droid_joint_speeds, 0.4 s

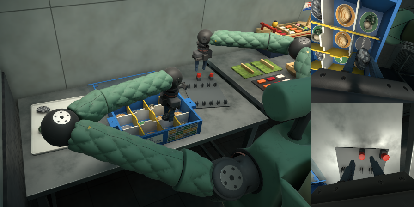R joints 109 36 -108 86 -75 85 -133, 882 -185 91, 0 0 -100, 0 -100 0, 44. L joints 122 59 -107 136 109 -86 -15, 517 217 122, 0 1 -100, -100 -1 0, 38. Torso joints 470. Base. Camera -316 689 929, 71 -34 -61, -41 -91 4

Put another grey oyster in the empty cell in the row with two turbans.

[0.00, 0.00, 0.00, 0.00, 0.00, 0.00, 0.00, 0.60, -0.01, -0.06, -0.01, 0.02, -0.02, 0.03, 0.04, 0.69, 0.000, 0.000, 0.000, 0.000]
